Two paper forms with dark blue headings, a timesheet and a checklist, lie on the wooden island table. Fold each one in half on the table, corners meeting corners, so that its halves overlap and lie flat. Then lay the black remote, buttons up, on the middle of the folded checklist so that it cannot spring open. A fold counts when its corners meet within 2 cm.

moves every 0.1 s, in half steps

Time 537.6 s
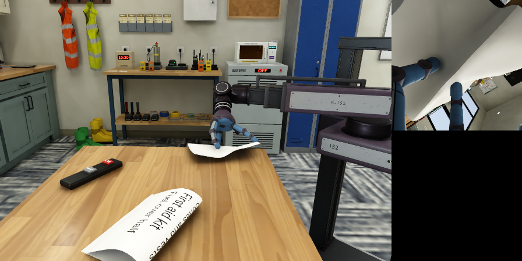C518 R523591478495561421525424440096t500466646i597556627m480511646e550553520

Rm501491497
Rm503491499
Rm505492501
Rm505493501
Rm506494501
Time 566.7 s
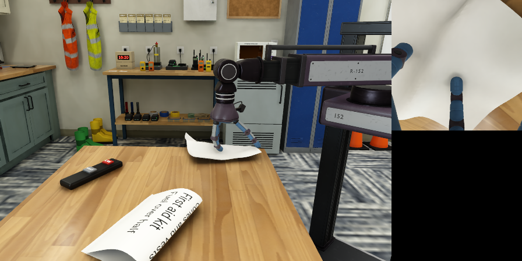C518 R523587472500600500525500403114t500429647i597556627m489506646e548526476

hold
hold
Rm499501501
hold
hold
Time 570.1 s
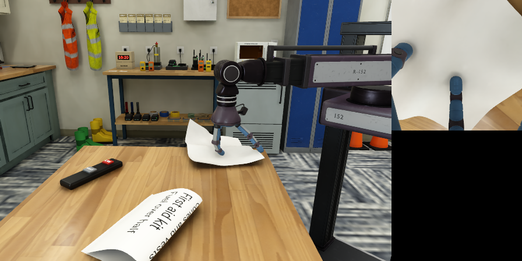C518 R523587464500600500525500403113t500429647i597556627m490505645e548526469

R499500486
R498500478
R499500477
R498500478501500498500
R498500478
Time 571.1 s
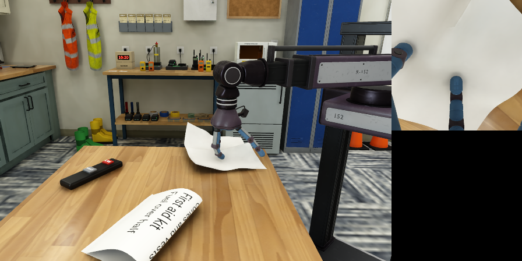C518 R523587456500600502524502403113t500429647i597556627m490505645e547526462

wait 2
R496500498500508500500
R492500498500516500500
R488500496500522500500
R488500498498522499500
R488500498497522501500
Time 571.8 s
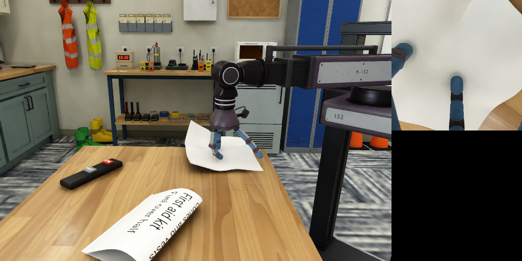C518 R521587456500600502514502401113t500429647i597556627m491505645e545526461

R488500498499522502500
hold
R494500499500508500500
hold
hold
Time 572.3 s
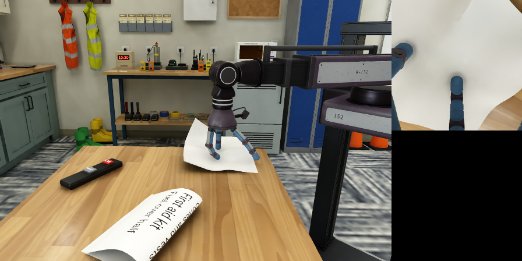C518 R520587455500600501503501400113t500429647i597556627m491505645e544526461

hold
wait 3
R500494500e500494500
R500480500e500480500
R500468500e500468500
R500466500e500466500
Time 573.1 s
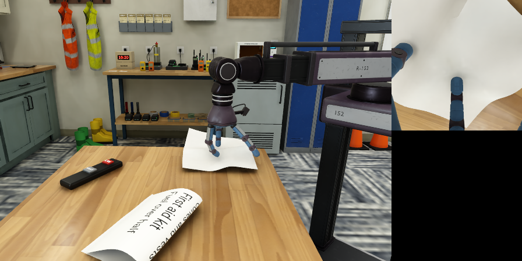C518 R520584455500600501503501400115t500429647i597556627m489507646e544523461

R500478500
hold
hold
hold
Rt500509500i496497505m493504500
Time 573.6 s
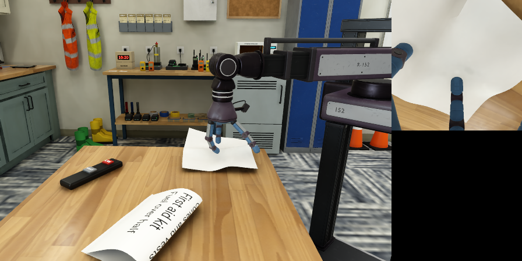C518 R519582455500600501503501400115t500429647i597556628m489507647e544520461

Rt500511500i487492511
Rt500510500i486492512
Rt500506500i485492511
Ri485491509
Ri486492507
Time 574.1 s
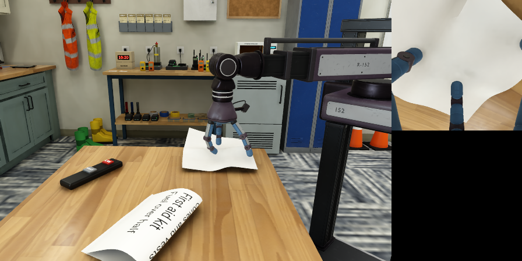C518 R519582455500600501503501400096t500442647i576544643m482511647e544520461

Ri490494505
hold
hold
hold
R505500512500488500500
R508500523500474500500
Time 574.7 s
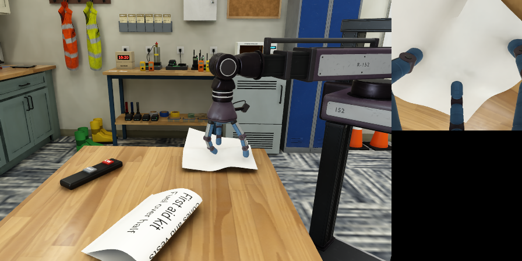C518 R520582456500600501505501400090t500442647i569540647m482511647e544520462

R513500532497466501500
R513500532497466501500
R508500523497476501500
R503500511500488500500
hold
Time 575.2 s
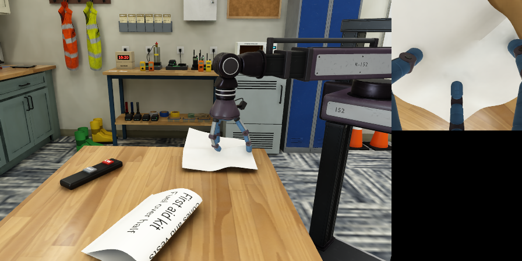C518 R522582461500600500525500403090t500442647i569540647m482511647e547520467

hold
hold
R500510500e500510500
R500522500e500522500
R500530500e500530500
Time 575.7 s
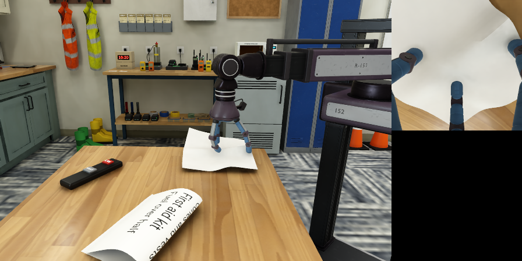C518 R522583461500600500526500403090t500442647i569540647m482511647e546522467

R500526500e500526500
hold
hold
hold
hold
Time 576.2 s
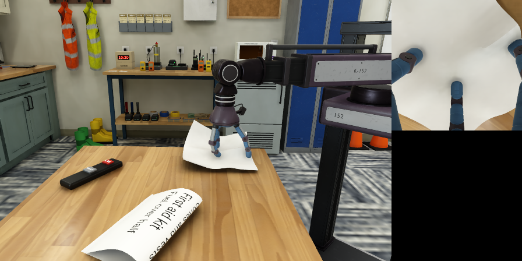C518 R522587461500600500525500403090t500442647i569540647m482511647e546525467

hold
hold
R500502500
hold
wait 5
R500502500
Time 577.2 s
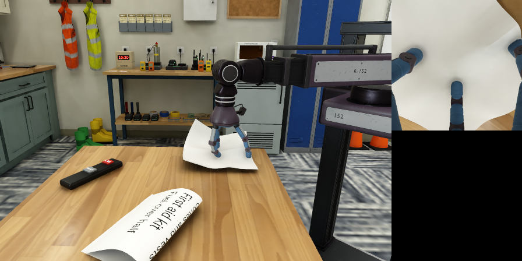C518 R522587461500600500525500403090t500442647i569540647m482511647e546525467

hold
hold
hold
hold
hold
hold
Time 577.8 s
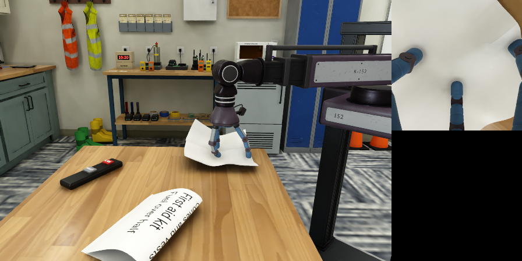C518 R522587461500600500525500403090t500442647i569540647m482511646e546526467

R500502500
hold
hold
hold
hold
Rt500502500
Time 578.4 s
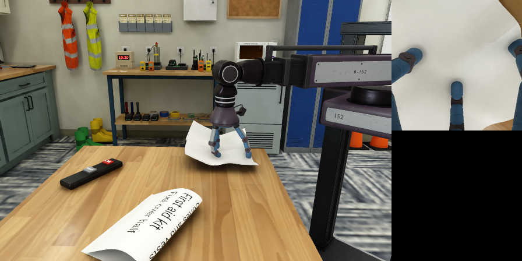C518 R522587461500600500525500403090t500442647i569540647m482511646e546526467

Rt500510500
hold
hold
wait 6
Rt500512500
hold
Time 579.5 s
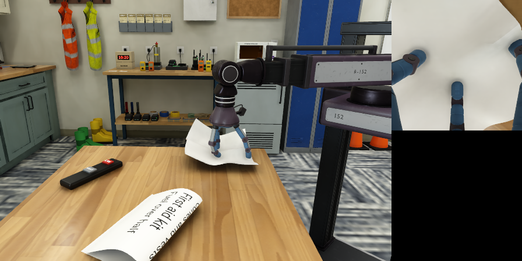C518 R522587462499600500525500403087t500447647i570540647m482511646e546526467

hold
hold
hold
hold
hold
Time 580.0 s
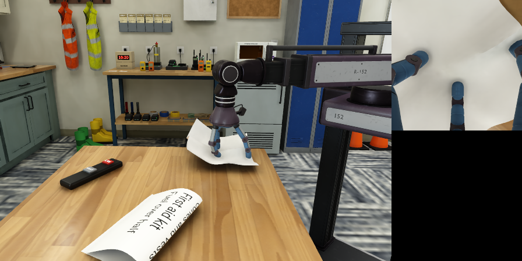C518 R522587462499600501525501403086t500450647i569541647m482512646e546526467

hold
hold
Rt500492499
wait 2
Rt500496500
hold
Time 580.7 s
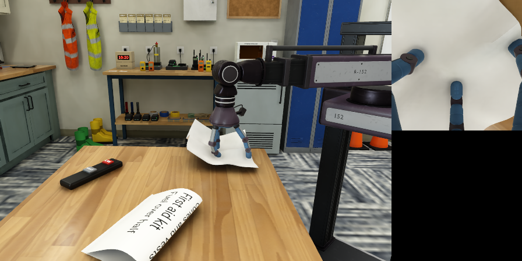C518 R522587461500600500526500403088t500444646i570539647m482510645e546526467

hold
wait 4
R500498500
hold
hold
hold
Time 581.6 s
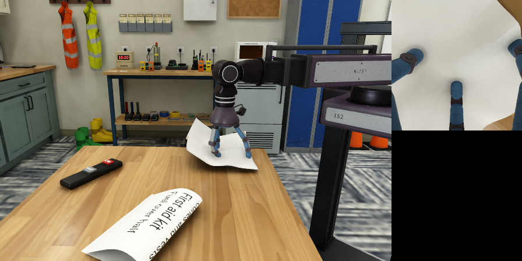C518 R522587461500600500525500403089t500443647i569540647m482510646e546526467

hold
R500500504
R502500510
R501500519
R501500523
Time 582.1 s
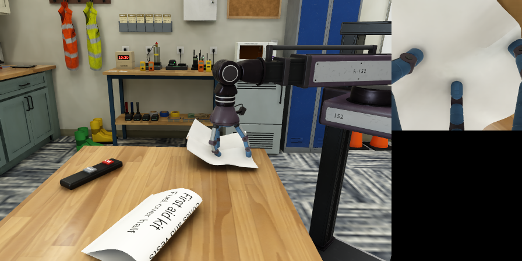C518 R522587463500600500526500403089t500443647i569540647m482510646e547526468

R500500525500502500500
R500500525
R502500526
R502500526
R502500526
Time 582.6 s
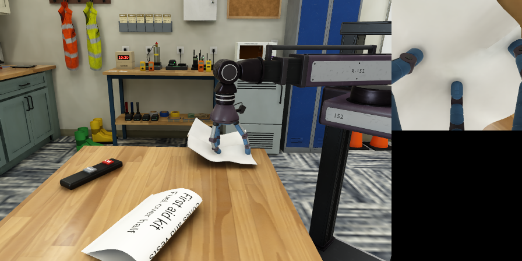C518 R523587469500600500525500403090t500443647i569540647m482511646e547526473

R500500525502502501500
R500500522
R500500518
R502500510500500500500
hold
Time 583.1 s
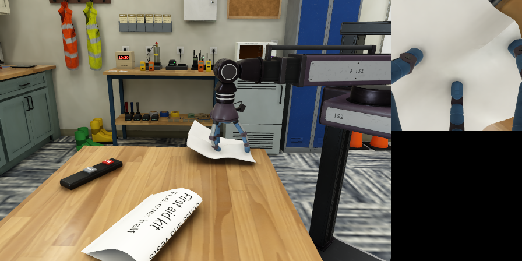C518 R523587473499600500524500403090t500442647i569540647m482511646e548526476

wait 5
R500500500498500499500
R499498502490500502500
R498498504481500501500
R500496504474502502500
R501494503474500502500
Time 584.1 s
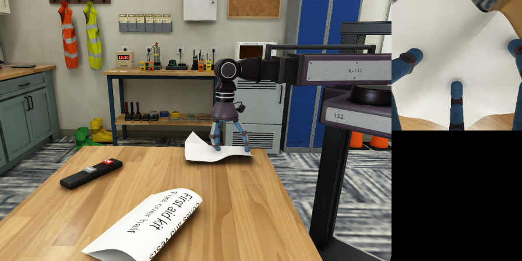C518 R523587473499600491524491403090t500442647i569540647m482511646e549526481

R501494503481500501500
hold
hold
hold
hold
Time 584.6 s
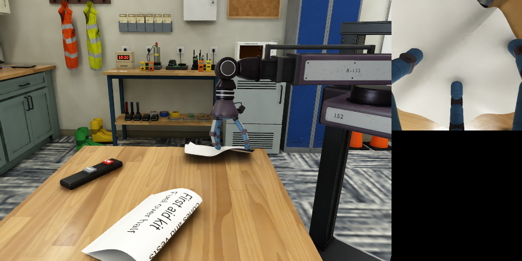C518 R523586473498598483524484404090t500442647i569540647m482511646e549526485

R500502500
R498508499
R498512499
R500510500
hold
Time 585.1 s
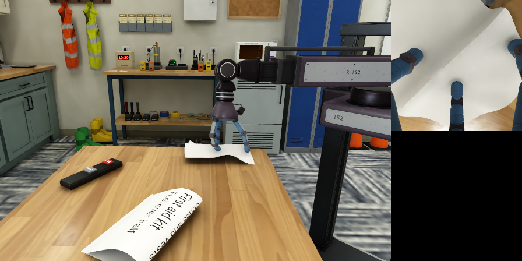C518 R523588473498598483524484404090t500442647i569540647m482511646e549527485

hold
hold
hold
R500498500491500500500
R499494502483500502500
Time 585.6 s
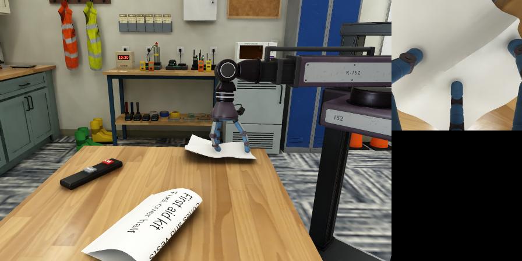C518 R523588473498598482524483404090t500442647i569540647m482511646e549527486

R501490503476500503500
R501486503476500503500
R502490501484500501500
R500494500
hold
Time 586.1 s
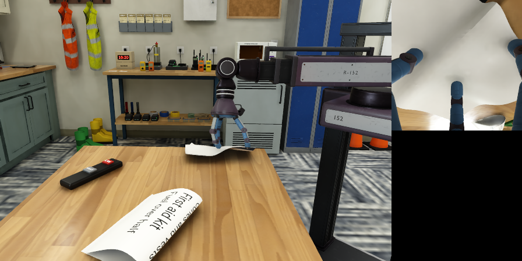C518 R523586473496595468524470408090t500442647i569540647m482511646e550527492

hold
hold
hold
R500504500
R500514500e501514503
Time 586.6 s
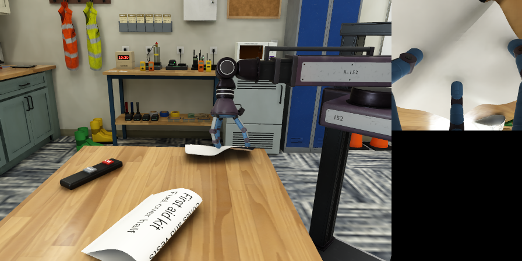C518 R523585473497595468524470408090t500442647i569540647m482511646e550527492

R500522500e501522503
R500520500e501520503
hold
hold
R500500500500500500500m500498501
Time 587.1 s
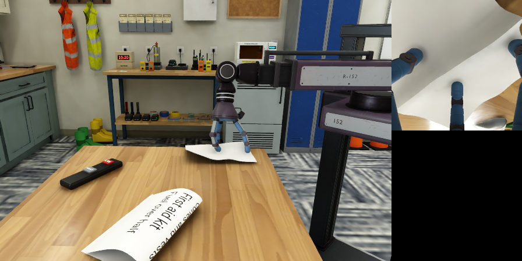C518 R523588473496595468524469408090t500442647i569540647m482511646e550530493

hold
Rm500497502
Rm500496502
hold
Rm499496501
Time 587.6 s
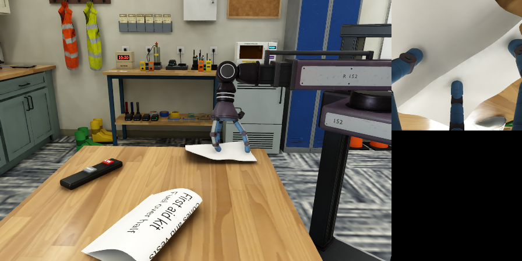C518 R523588473496594467524469408090t500442647i569540647m482511647e550530493

Rm499496500
Rm498496499
Rm498496498
hold
Rm498496499
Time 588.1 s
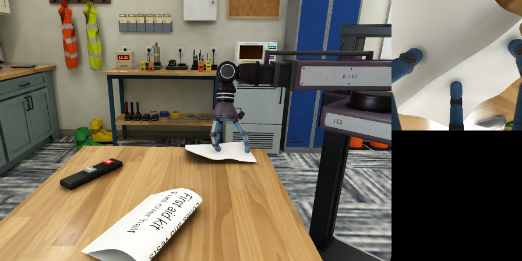C518 R523588473496594467524469408090t500442647i569540647m481509646e550530493

hold
Rm500500501
Rm500502502
Rm502503503
Rm503504502
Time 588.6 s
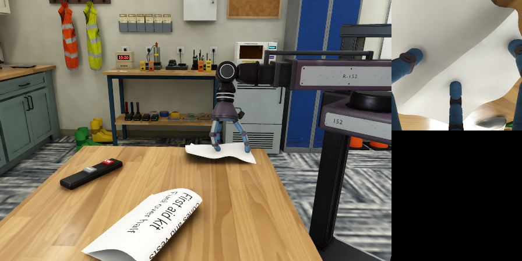C518 R523588473496594467524469408090t500442647i569540647m482509646e550530493

Rm504505502
Rm503506502
Rm502507502
Rm501506502
Rm499504501
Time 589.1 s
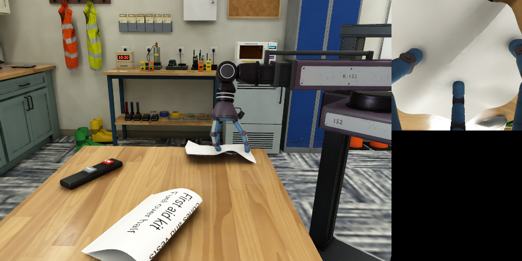C518 R523588473496594467524469408090t500442647i570540647m484513647e550530493

R501502498m497501500
Rm495497499
Rm495493498
Rm494490498
Rm496490498
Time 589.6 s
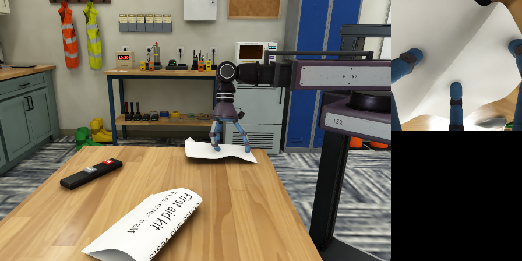C518 R523589473496595468524469408091t500442647i569540647m479509646e550530493

R500500500m499493500
Rm503499502
Rm509503502
Rm513507501
Rm513507501
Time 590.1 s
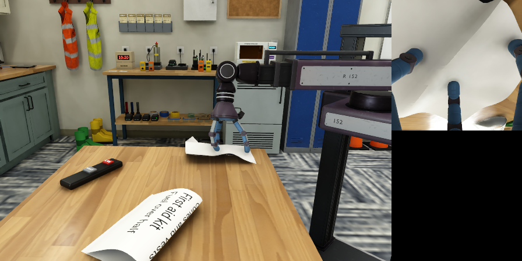C518 R522588473495594467524469408089t500442647i569540647m481507646e550530493

Rm511508501
Rm508509500
Rm501507501
Rm494503500
R501500498m488496500
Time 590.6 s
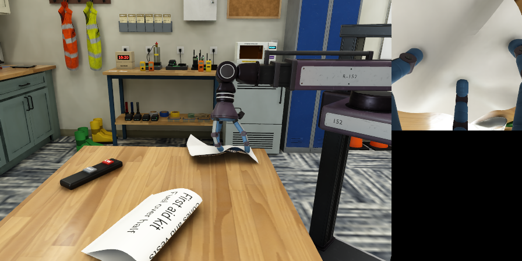C518 R523588473496594467524469408089t500442647i570540647m489516646e550530493

Rm487493499
Rm492494500
Rm497496500
Rm502499501
Rm505500501
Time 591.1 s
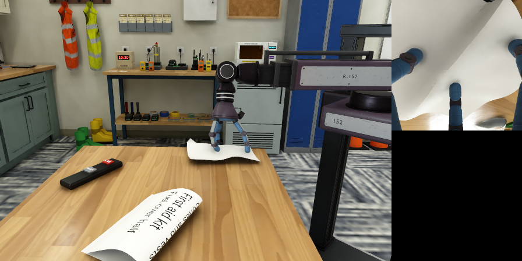C518 R523588473496595468524469408092t500442647i569540647m479510646e550530493

Rm508501501
Rm510501501
Rm511502500
Rm511502499
hold
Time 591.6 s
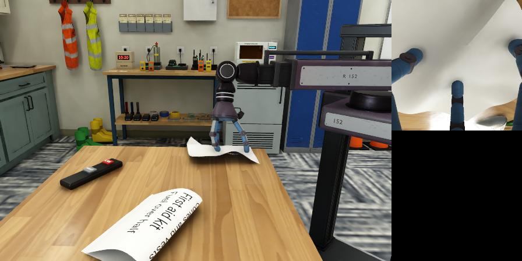C518 R522588473495594467524469408090t500442647i569540647m484512648e550530493

Rm507499497
Rm503496497
Rm496494497
Rm490492498
Rm490496500
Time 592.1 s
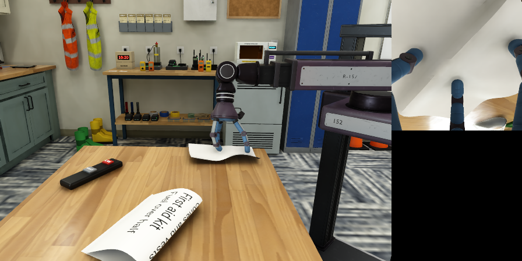C518 R523589473496594467524469408087t500442647i569540647m485508644e550530493

R500500500m496501502
Rm500504503
hold
Rm502506503
Rm504508503
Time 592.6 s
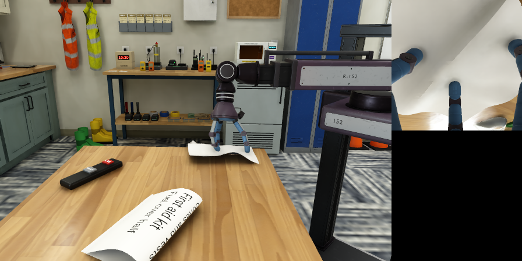C518 R523588473496594468524469408090t500442647i569540647m481508646e550530493

Rm505510502
Rm505510502
Rm502507502
Rm498502502
Rm494496501
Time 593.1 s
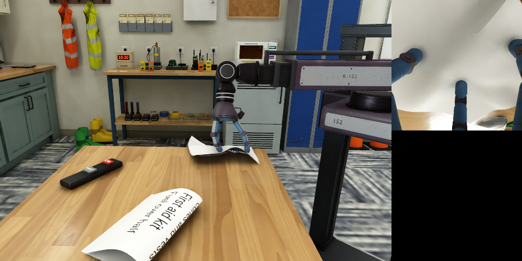C518 R523588473496594467524469408091t500442647i570540647m486516648e550530493

Rm490491499
Rm490491498
Rm491491497
Rm494491498
Rm500496500
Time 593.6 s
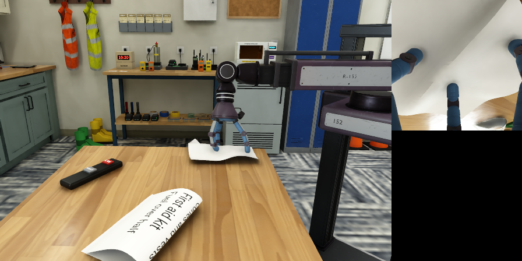C518 R523589473496595468524469408093t500442647i569540647m476505645e550530493

Rm505503502
Rm510508502
Rm513507501
Rm513507501
Rm513507500
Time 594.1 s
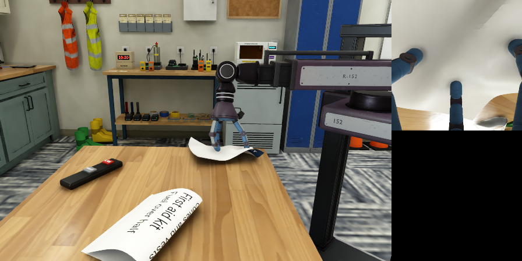C518 R522588473496594467524469408089t500442647i570540647m483510646e550530493

Rm511507500
Rm506506500
Rm500504501
Rm494502501
Rm488500501
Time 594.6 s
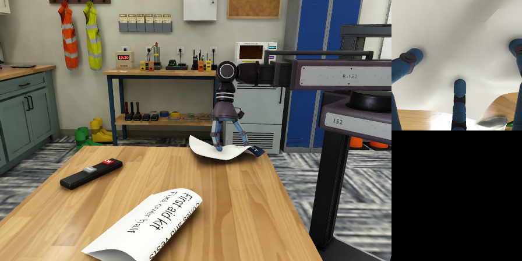C518 R523588474496594467524469408088t500443646i570540646m487513646e550530493

Rm486497501
Rm483495501
Rm486495501
Rm492496502
Rm502499502
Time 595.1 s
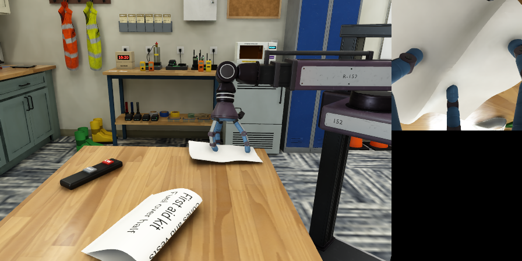C518 R523588473496595468524469408095t500442647i569540647m472508646e550530493

Rm511503502
Rm513507501
Rm514507501
Rm516505499
Rm518503496
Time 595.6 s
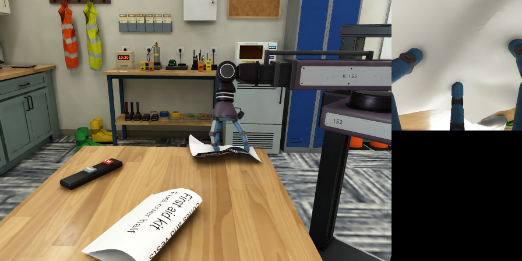C518 R522588473495594467524469408092t500442647i570540647m481514649e550530493

Rm517499494
Rm510495495
Rm497492497
Rm489496501
Rm489499503
